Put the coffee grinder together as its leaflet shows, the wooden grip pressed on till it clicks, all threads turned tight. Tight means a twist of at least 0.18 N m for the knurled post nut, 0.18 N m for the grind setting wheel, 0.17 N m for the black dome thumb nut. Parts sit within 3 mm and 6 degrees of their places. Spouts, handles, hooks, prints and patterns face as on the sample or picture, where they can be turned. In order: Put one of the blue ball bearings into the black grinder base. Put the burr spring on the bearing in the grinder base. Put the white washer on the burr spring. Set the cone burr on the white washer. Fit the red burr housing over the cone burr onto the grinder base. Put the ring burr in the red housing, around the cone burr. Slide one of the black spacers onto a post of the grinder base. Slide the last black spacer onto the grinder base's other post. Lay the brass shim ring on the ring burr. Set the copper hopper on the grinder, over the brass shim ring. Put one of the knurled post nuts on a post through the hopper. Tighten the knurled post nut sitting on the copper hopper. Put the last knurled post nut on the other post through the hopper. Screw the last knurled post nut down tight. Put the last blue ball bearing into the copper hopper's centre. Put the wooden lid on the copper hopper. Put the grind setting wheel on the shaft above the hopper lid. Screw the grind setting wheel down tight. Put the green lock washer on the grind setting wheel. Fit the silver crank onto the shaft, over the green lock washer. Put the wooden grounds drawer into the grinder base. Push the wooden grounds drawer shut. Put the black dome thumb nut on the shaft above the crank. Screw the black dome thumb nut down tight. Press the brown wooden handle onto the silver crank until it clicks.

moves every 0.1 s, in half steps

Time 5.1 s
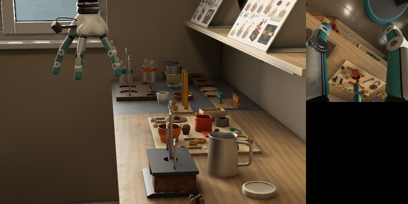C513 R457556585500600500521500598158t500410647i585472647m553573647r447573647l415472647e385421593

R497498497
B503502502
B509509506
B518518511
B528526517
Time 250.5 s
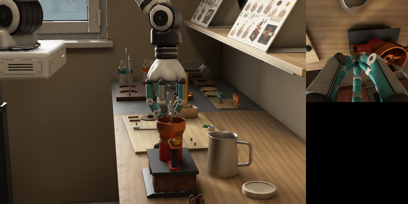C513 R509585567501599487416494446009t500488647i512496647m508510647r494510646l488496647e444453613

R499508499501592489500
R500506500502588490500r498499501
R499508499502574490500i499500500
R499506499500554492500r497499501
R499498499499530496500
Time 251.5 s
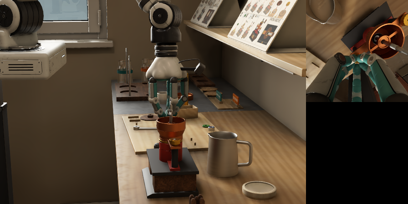C513 R508583567501599488401499485009t500488647i512496647m508511647r492510647l488496647e443452613

R499498501498398513500l501500500
R499500501498396513500
R499498501498396513500
R499498499498396513500
R497498500498396513500
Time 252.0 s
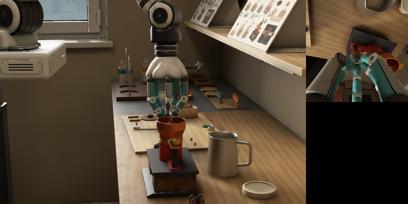C513 R509583567501599487458489410009t500488647i512496647m508511647r492510647l488496647e443452613

R497498500499398514500
R497498500499398514500
R499500499499396511500
R499500501499396511500
R499498501498396513500
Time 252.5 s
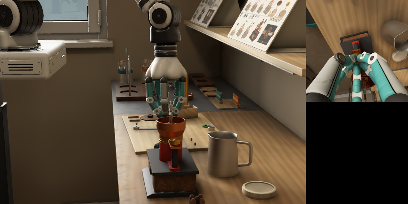C513 R509583567502599488553489416009t500488647i512496647m508511647r492510647l488496647e443452613

R499498501498396513500
R497498500498396513500
R497498500498398513500
R497498500498398513500
R500500500499396514500
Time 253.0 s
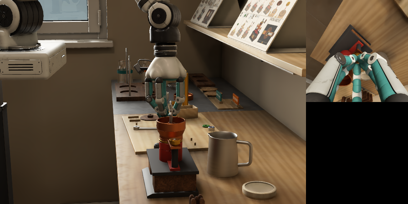C513 R508583567502599488600498499009t500488647i512496647m508511647r492510647l488496647e443452613

R500500500499396514500
R499500501498396513500
R496498501498396513500
R497498500498396513500
R499498499498396513500
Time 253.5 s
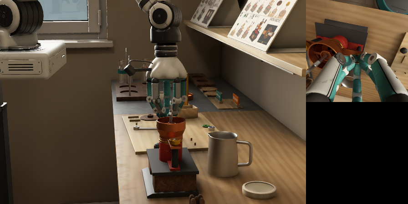C513 R509583567501599488555509583009t500488647i512496647m508511647r492510647l488496647e443452613

R499500501498396513500
R499500501499398511500
R497498500499398511500
R497498500498396513500
R499498501498396513500
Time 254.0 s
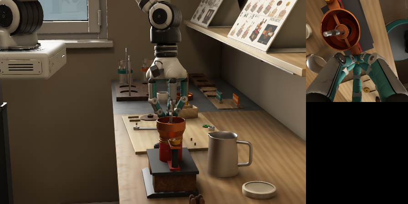C513 R509583567501599488460511591009t500488647i512496647m508511647r492510647l488496647e443452613

R499498501499412511500
R497498500500432508500
R497506500498458504500
R497514500
R499512501501514499500
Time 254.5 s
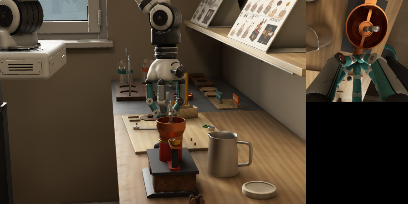C513 R509584567501599488418508557009t500488647i512496647m508511647r493510646l488496647e444452613

R497508500502540496500
R497508500500568492500
R497508500501590489500m498500500
R499508499500574492500r498499501
R499508499500536497500m497501500
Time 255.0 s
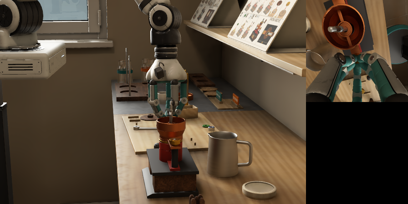C513 R509585568501599488463512592008t500488647i512496647m508509646r494510646l488496647e444453612

hold
hold
R497508497500546494500m497501500r498500501
R497508497502590487500
R497508497502604487500m497502500
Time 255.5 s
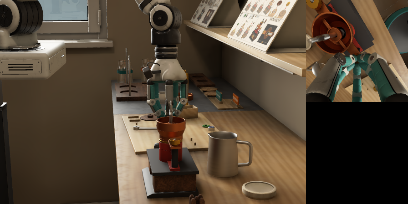C513 R509585568501599488499512599008t500488647i512496647m508509646r493509646l488496647e444453612

R499508499502606487500
R499508499501606486500r498500501
R497508497499606487500i499501500
R497508497501606489500
R497508497502606487500m498502501
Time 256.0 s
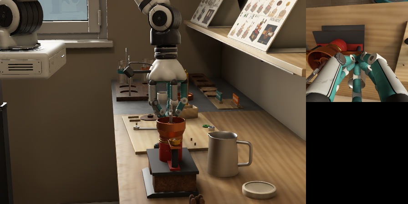C513 R509585568501599488583505555008t500488647i512496647m506509646r492510647l488496647e444453613

R497508497502606487500
R496506498502606487500m499503502r499499501
R496506498502606487500r500499500
R495508497502608487500
R495508497502608487500
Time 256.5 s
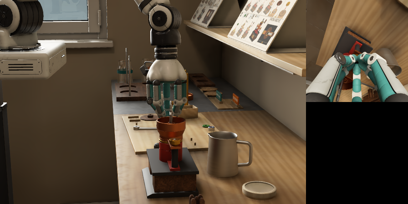C513 R509585568502599488591493460009t500488647i512496647m506510647r492510648l488496647e444452613

R496506498502606487500m500502501r501499499
R496506498502606487500
R496508498502606487500
R494508500502606487500
R496508501502606487500m499501500
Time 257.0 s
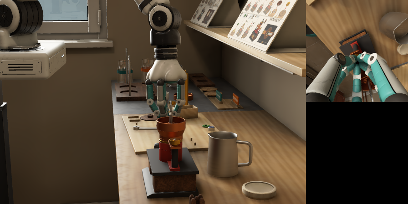C513 R509585567502599487516487402009t500489647i513496647m507511648r492511648l489498646e444453613

R497506500502606487500t500499500
R497506500502606487500i497501498m500499499l499497501
R497508500502606487500i497501498r500498499
R497508500502606487500i497501498l499497501
R497508500502606487500i497501498l499497501
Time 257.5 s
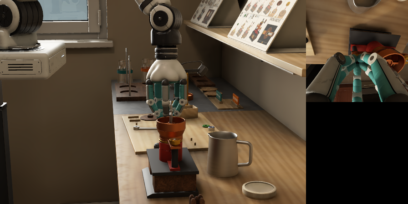C513 R509585567500599487426492433009t500488647i512496647m508510647r494511646l490497645e444453612

R499506501501606486500i498501499r499498500l498497502
R499506501501606486500i499500500r499498500l498497502
R499508501502590487500
R500508500500568492500t500501500l497497502
R500508500500540494500r498498501
